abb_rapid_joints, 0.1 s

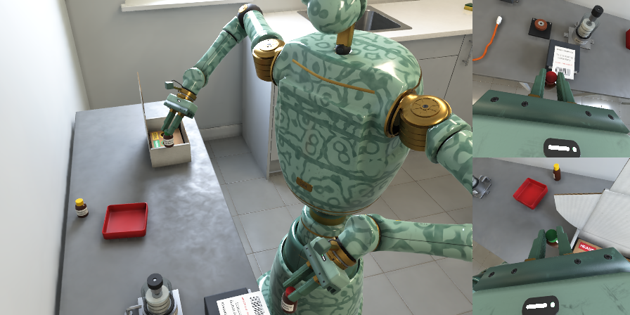R joints 81 126 -115 122 -47 12 -70, 277 -520 941, 73 13 -67, 17 -99 0, 22. L joints 75 72 -101 134 30 -49 -101, 441 219 938, 66 -34 -67, -46 -89 0, 22. Torso joints 347. Base. Camera 907 563 1705, -54 -61 -58, -75 66 0
T_ROB_R: MoveAbsJ [80.7,126.2,-115.2,121.5,-47.2,12.4,-69.7], vmax, fine, tool0;
T_ROB_R: g_MoveTo 21.7;
T_ROB_L: MoveAbsJ [75.1,71.8,-101.1,133.9,30.1,-49.1,-101.4], vmax, fine, tool0;
T_ROB_L: g_MoveTo 21.9;
Set_torso [347.0];
Set_base [0.0,0.0,0.0];

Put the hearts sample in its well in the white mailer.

T_ROB_R: MoveAbsJ [87.6,131.3,-117.9,113.7,-44.8,24.7,-82.6], vmax, fine, tool0;
T_ROB_R: g_MoveTo 0.0;
T_ROB_L: MoveAbsJ [75.1,71.8,-101.1,134.0,30.2,-49.2,-101.4], vmax, fine, tool0;
T_ROB_L: g_MoveTo 0.1;
Set_base [0.0,0.3,0.0];
